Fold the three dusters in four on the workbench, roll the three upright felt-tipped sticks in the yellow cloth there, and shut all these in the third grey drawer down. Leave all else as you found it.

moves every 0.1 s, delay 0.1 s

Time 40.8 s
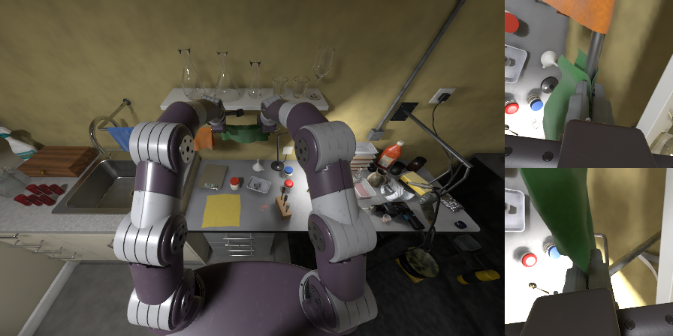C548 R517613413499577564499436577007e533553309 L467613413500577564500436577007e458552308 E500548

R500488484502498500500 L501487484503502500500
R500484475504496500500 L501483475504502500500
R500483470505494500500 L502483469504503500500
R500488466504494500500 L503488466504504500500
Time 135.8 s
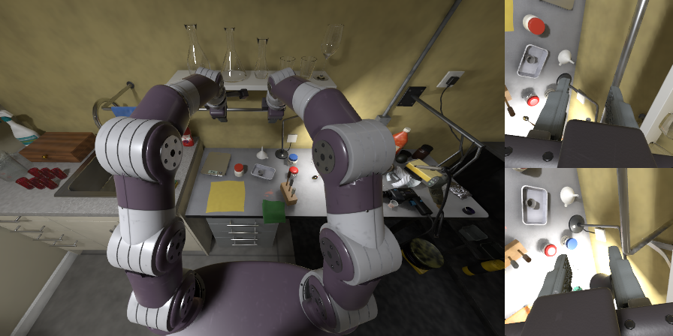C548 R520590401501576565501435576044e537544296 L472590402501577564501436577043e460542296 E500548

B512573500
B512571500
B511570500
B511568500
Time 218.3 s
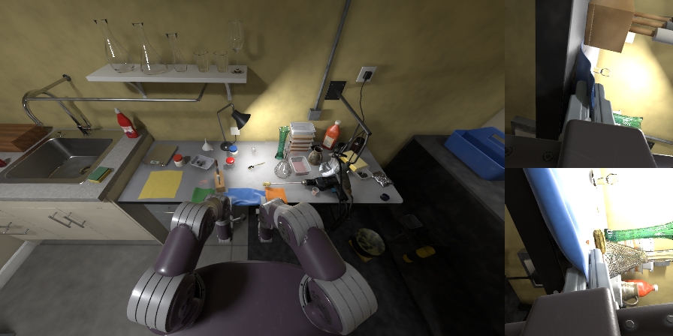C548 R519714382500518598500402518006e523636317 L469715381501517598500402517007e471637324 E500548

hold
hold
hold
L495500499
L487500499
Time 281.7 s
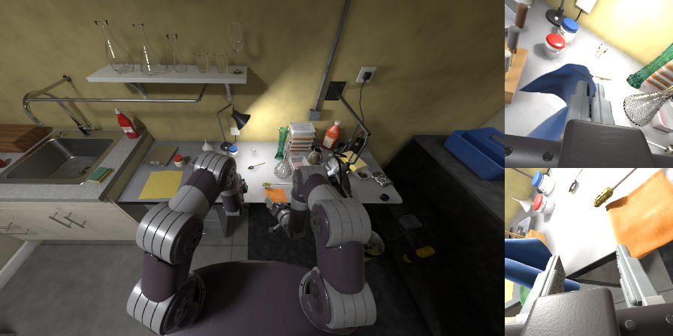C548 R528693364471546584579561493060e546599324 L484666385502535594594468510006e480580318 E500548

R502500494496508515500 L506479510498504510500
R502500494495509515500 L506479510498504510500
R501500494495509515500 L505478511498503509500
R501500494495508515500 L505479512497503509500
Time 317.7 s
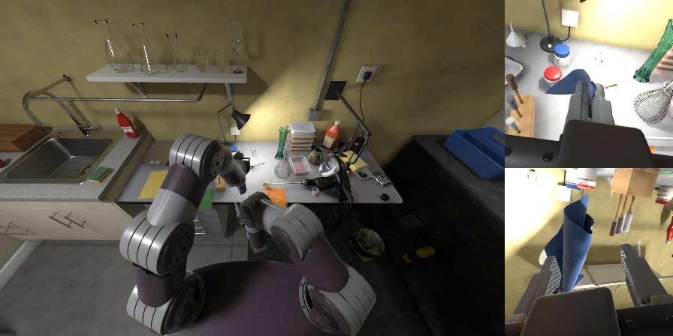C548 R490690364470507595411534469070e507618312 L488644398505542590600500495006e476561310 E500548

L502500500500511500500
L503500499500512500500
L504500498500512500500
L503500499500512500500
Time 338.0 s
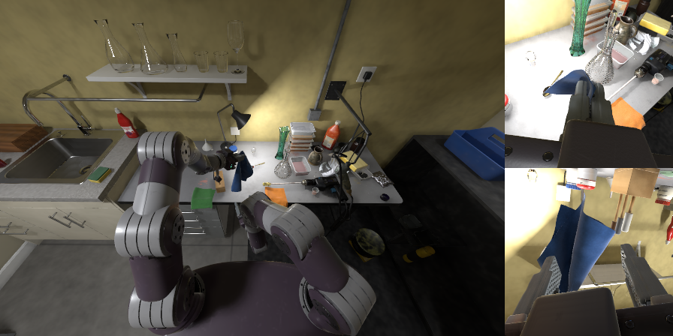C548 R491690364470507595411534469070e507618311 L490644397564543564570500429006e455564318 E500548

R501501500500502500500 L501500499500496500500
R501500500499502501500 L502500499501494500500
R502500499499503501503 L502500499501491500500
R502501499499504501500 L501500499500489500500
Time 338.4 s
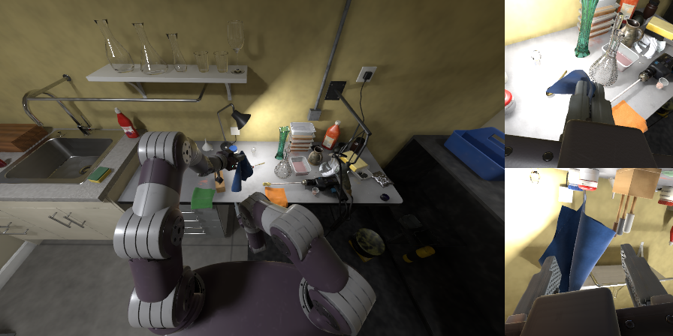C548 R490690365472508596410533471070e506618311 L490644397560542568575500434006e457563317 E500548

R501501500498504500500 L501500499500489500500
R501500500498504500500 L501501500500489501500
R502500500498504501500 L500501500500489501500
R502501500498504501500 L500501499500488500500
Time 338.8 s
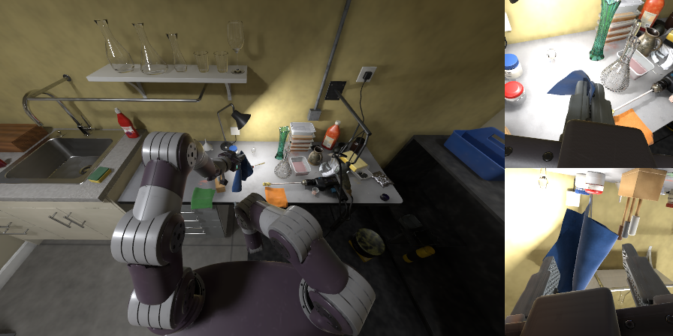C548 R490690365478510597408532476073e504616309 L489644398548542577585500447006e460562315 E500548

R501501500498504501500 L501500499500488500500
R501500500499504501503 L501500500500488500500
R501500500499504500500 L500500500500488500500
R501500500498504500500 L500500500501489501500
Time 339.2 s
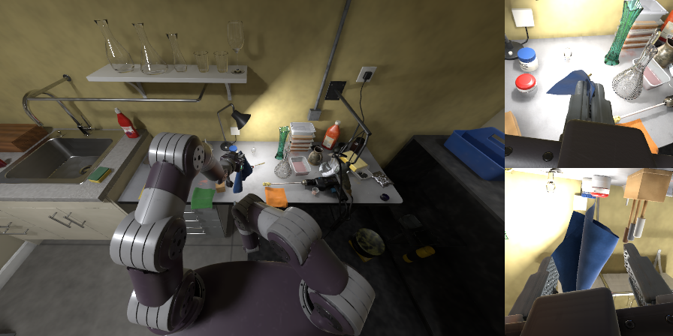C548 R490690365483512598407530480076e502615308 L489644398533542584593500463006e465561312 E500548

R501500501498505501500 L501500499501489501500
R501500501498505501500 L501501499500488500500
R501500500498505501500 L500501500500488500500
R502500500498505501503 L500500500500488500500
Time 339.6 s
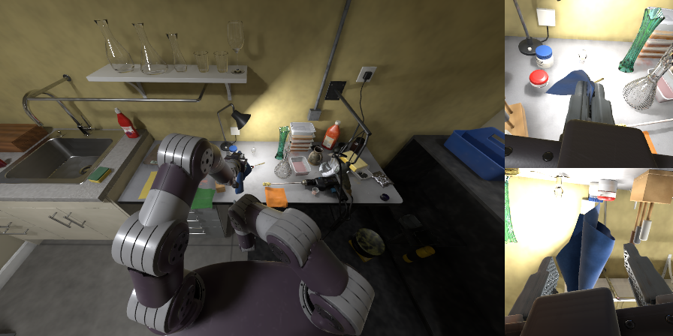C548 R490690366490515598405529486076e500613306 L488644398519542589598500480006e470561311 E500548

R502500501499505501500 L501500499500488500500
R501500501499504501500 L501500499500488500500
R500500500498504501500 L500500499500488500500
R501500500498505501500 L500500499500488501500
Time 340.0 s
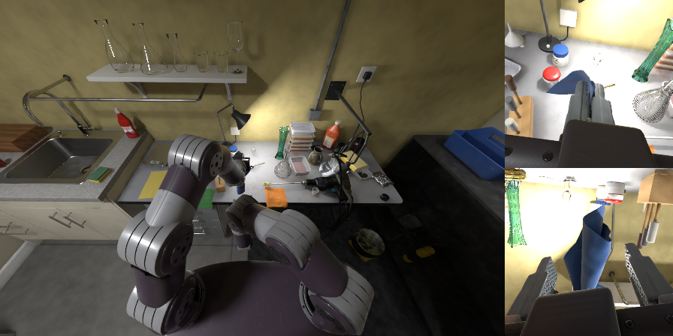C548 R490690366497517598404527492079e498612305 L488644398503542591600500497006e475561310 E500548

R501500501498505501500 L501500499500488501500
R501500501499504501503 L501500499501489500500
R501499501499504501500 L501500499501491500500
R501500501499503500500 L501500499500493500500
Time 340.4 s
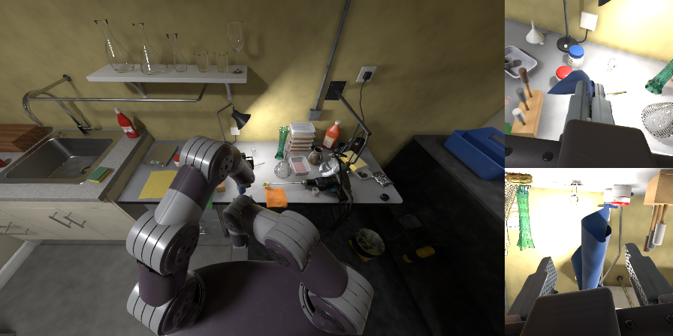C548 R490690367503520598403525498082e496611304 L487644398488542590599500514006e480563310 E500548

R501500500499502500500 L501501498500494500500
hold
R501500499
hold
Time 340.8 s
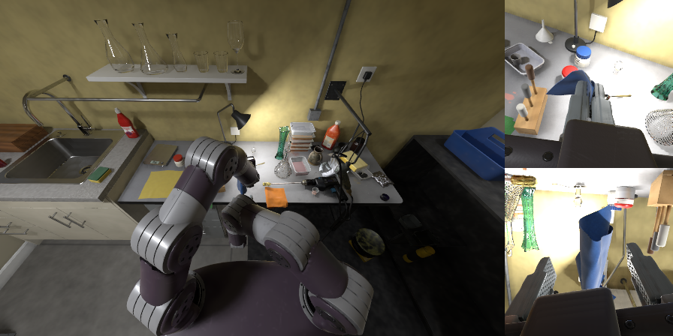C548 R490690367506521598403525500082e496610303 L487644397482542589598500520006e483563310 E500548

L501500500
hold
hold
hold
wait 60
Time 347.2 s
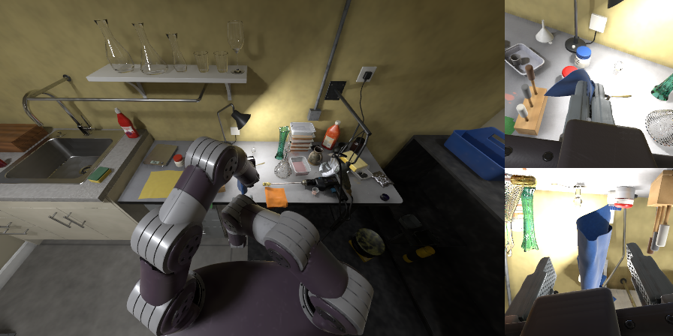C548 R490690367506521598403525500082e496610303 L487644398482542589598500520006e483564310 E500548

hold
hold
hold
hold
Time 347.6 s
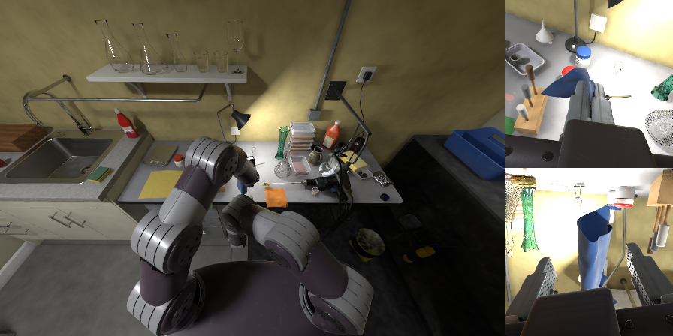C548 R490690367506521598403525500082e496610303 L487644398482542589598500520006e483564310 E500548

hold
hold
hold
hold
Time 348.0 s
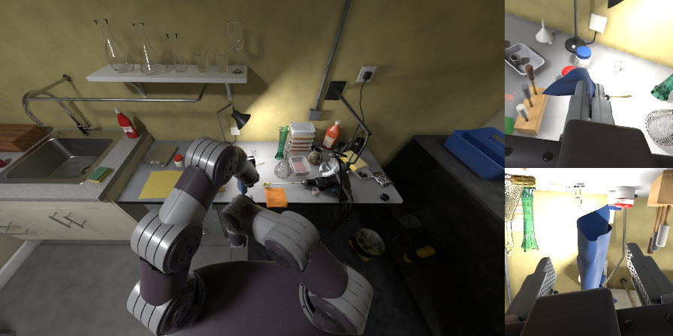C548 R490690367506521598403525500082e496610303 L487644398482542589598500520006e483564310 E500548

hold
hold
hold
hold
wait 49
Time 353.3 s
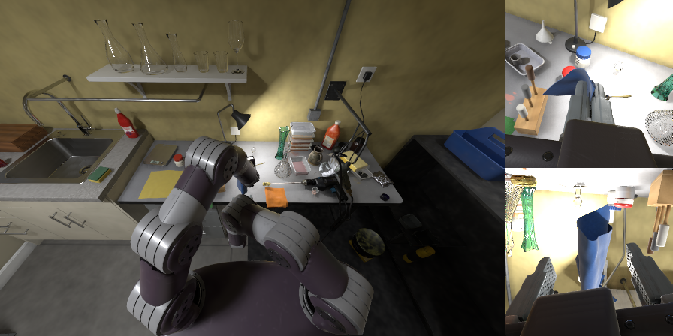C548 R490690367506521598403525500082e496610303 L487644398482542589598500520006e483564310 E500548

hold
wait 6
R502501503500500501500
R503503508499500501500
R503505513498500502500
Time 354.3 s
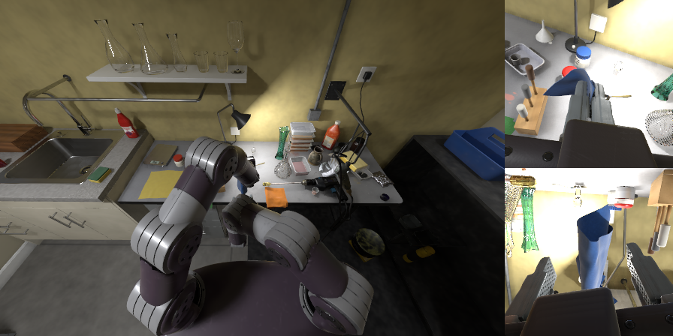C548 R490690369505521598403525500082e496610304 L487644398482542589598500520006e483564310 E500548

R503507516497500503500
R503508519496500503500
R503508521496500503500
R502508521497499504500
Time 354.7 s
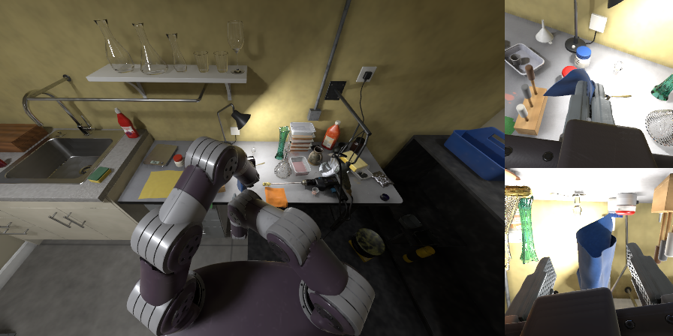C548 R491693377505526596402521499082e499611309 L487644398482542589598500520006e483564310 E500548

R501507521498499505497
R502507520498500505500
R502506518498501504500
R501505513498500503500
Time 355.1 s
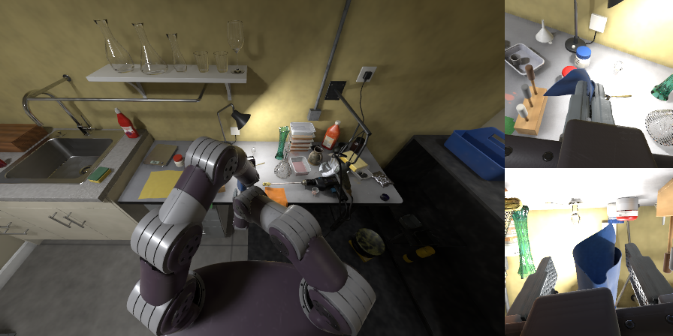C548 R491697386503530595401514499079e503613314 L487644398482542589598500520006e483563310 E500548

R501503508499500502500
R501501504
hold
hold
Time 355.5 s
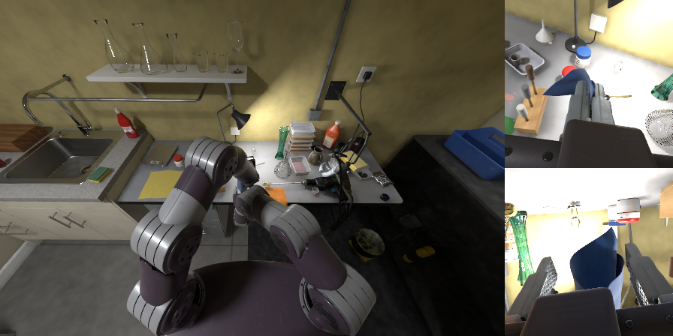C548 R491698390503531595401512499079e505615316 L487644398482542589598500520006e483563310 E500548

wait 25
R501497499500500501497
R500494499
R499493498500500500497
R499494498
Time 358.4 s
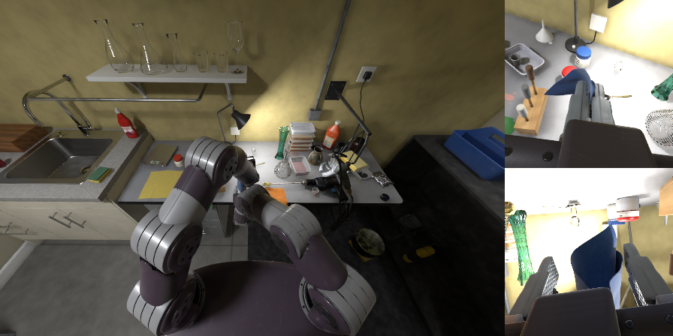C548 R491696390502531595401511499076e505614316 L487644398482542589598500520006e483563310 E500548

R500496499500500500497
hold
R502500499500500500497
hold
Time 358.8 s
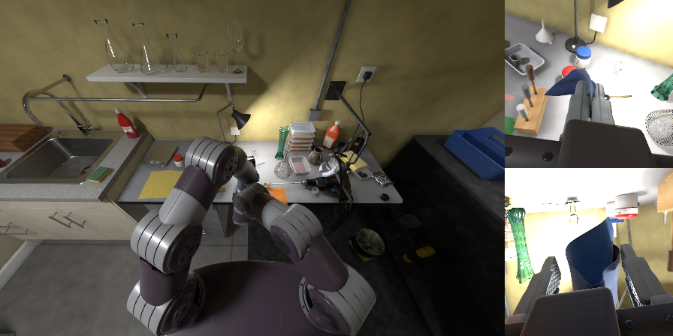C548 R490694390502531595401512499070e505612315 L487644398482542589598500520006e483563310 E500548

R502500499501500500497
hold
R501500499500500500497
hold
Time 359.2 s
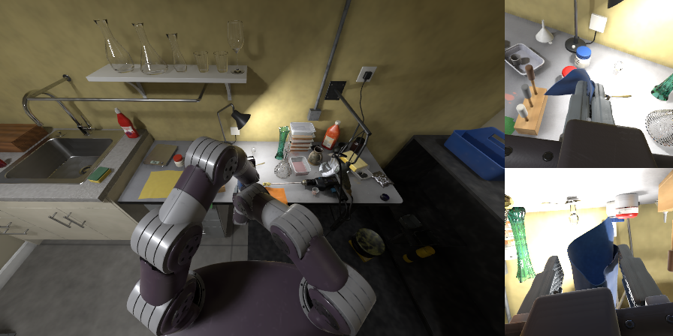C548 R490694390502531595401512499064e505612315 L487644398482542589598500520006e483563310 E500548

R501500499500500500497
hold
R502500499500500500497
hold
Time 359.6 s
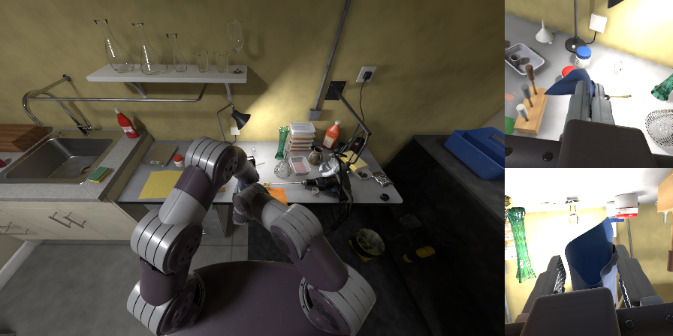C548 R490694390502531595401512499058e505612315 L487644398482542589598500520006e483563310 E500548

R502500499500500500497
hold
R501501499500500500497
hold
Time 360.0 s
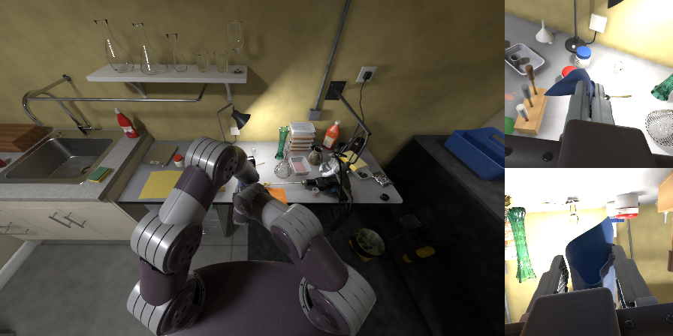C548 R490694390502531595401512499052e505612315 L487644398482542589598500520006e483563310 E500548

R501500499500500501497
hold
R502500499501500500497
hold
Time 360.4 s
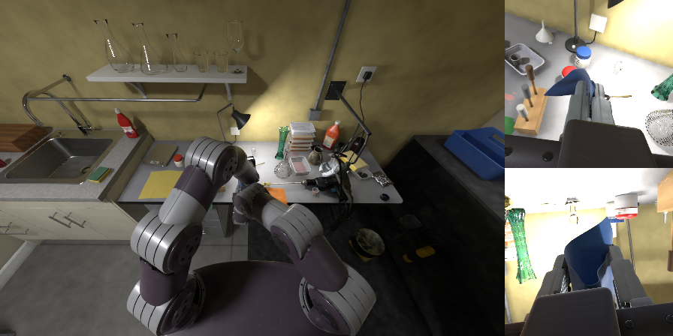C548 R490694390502531595401511499046e505612315 L487644398482542589598500520006e483563310 E500548

R501500499500500500497
R501500499
R502500499500500500497
hold
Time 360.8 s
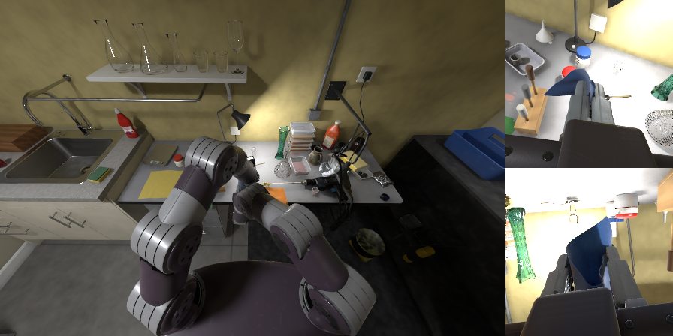C548 R490694390502531595401511499040e505612315 L487644398482542589598500520006e483563310 E500548

R501500499500500500497
hold
R501500499500500500497
R502500499
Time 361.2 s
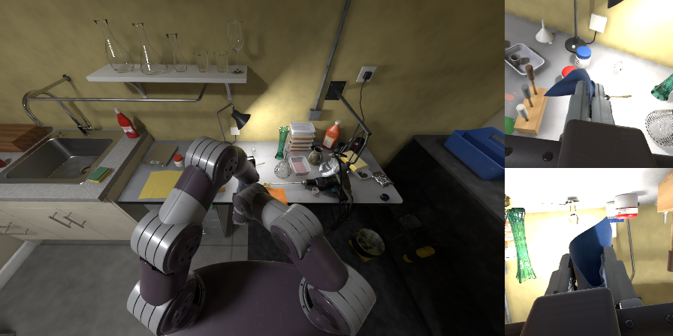C548 R490694390502531595401512499034e505612315 L487644398482542589598500520006e483563310 E500548

R502500499500500500497
hold
R502500499500500500497
hold
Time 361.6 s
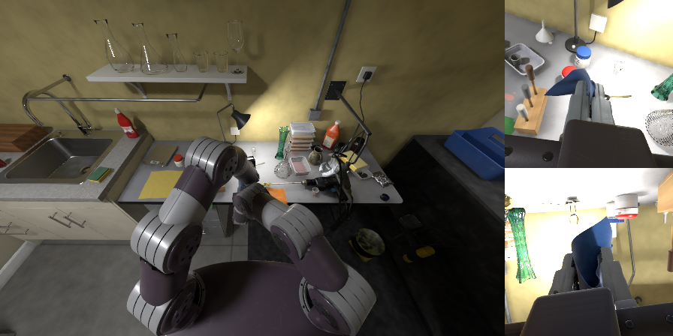C548 R490694390502531595401512499028e505612315 L487644398482542589598500520006e483563310 E500548

hold
R501500499501500500497
hold
R501501499500500500497
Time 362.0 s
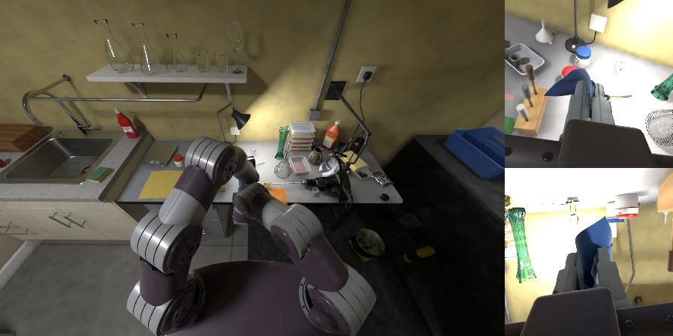C548 R490694390502531595401512499022e505612315 L487644398482542589598500520006e483563310 E500548

hold
R502500499500500501497
hold
R502500499500500500497
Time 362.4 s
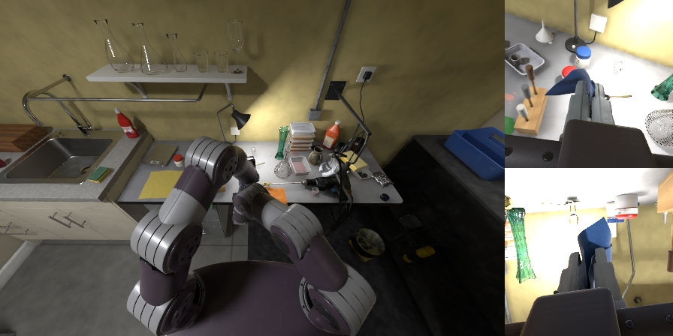C548 R490694390502531595401511499016e505612315 L487644398482542589598500520006e483563310 E500548

R501500499
R501500499500500500497
hold
R502500499500500500497
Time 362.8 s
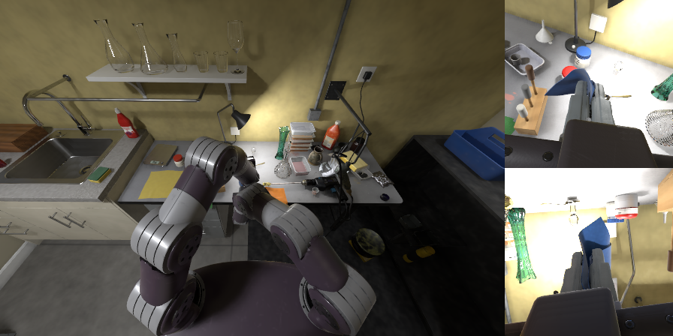C548 R490694390502531595401511499010e505612315 L487644398482542589598500520006e483563310 E500548

hold
hold
hold
hold
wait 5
